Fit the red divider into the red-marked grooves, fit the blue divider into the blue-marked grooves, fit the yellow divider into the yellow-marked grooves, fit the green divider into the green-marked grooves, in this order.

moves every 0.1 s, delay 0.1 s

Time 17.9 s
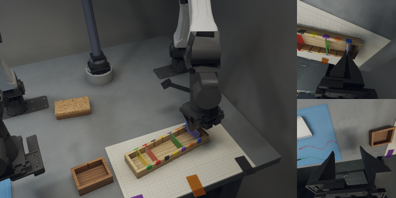C542 R426639346500600502592499538075 L530657391508598482581504558001

L501519501507499502500
hold
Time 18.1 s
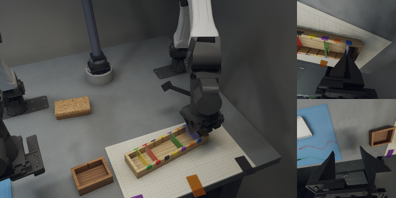C542 R426639346500600502592499538075 L530659391507599485581503559001

hold
hold
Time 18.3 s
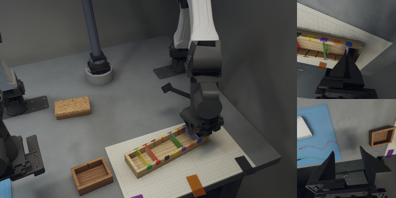C542 R426639346500600502592499538075 L530660391507599487581502559001

L500499498500500500519
L499489497496500500500
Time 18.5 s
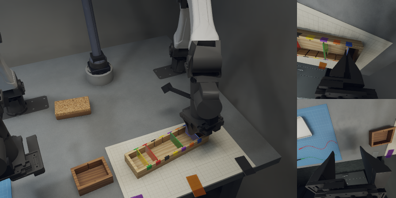C542 R426639346500600502592499538075 L530660391507599487581502559002

L500482495494500500500
L500475494492500499500
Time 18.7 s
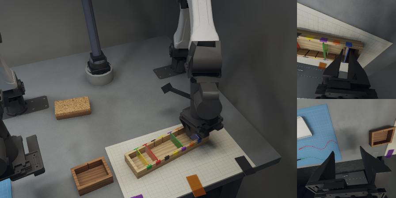C542 R426639346500600502592499538075 L530660391507599487581502559020

L501469493490500499500
L500466491489500499500
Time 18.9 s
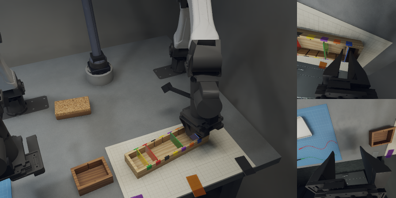C542 R426639346500600502592499538075 L530659391507599485581503559020

L492473488492499499500
L480484484496499499500
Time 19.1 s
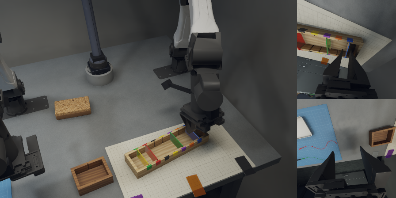C542 R426639346500600502592499538075 L530655390507598481581505558020

L462490473499498499500
L443493463
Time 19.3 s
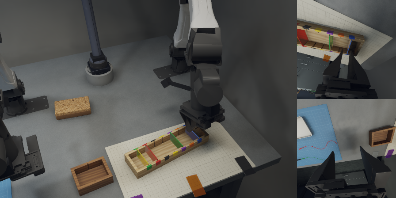C542 R426639346500600502592499538075 L528652389508597478581507558020

L431500458502498500500
L427505460
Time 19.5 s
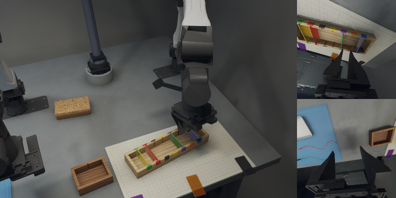C542 R426639346500600502592499538075 L520650382507597476582508557020

L432506467505496500500
L440505473
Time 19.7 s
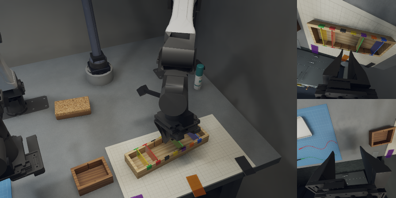C542 R426639346500600502592499538075 L509650375506597475583509556020

L456506481
L471509490506495498500
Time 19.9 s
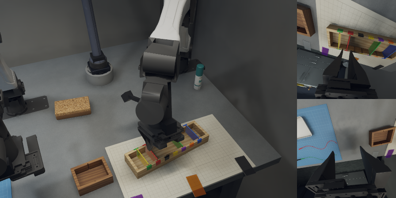C542 R426639346500600502592499538075 L499650369505597475582511556020

L485511498
L494513504507496497500
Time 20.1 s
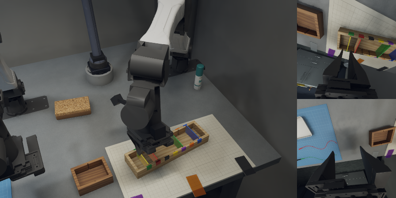C542 R426639346500600502592499538075 L494650366504597476582511557020

L499514505506498497500
L500514505505499498500
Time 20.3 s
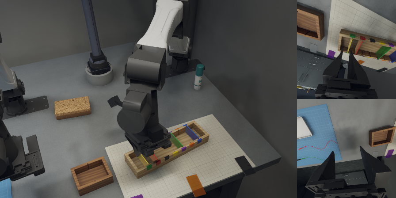C542 R426639346500600502592499538075 L494652367505597478581509558020

L500512503
hold
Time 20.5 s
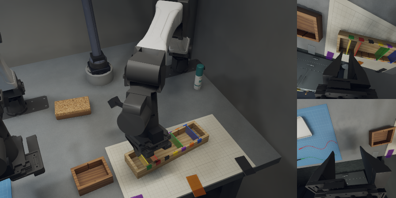C542 R426639346500600502592499538075 L494652367506598480581507558020

hold
L503514501504501500500
L506518502505501500500
L507524502507502500500
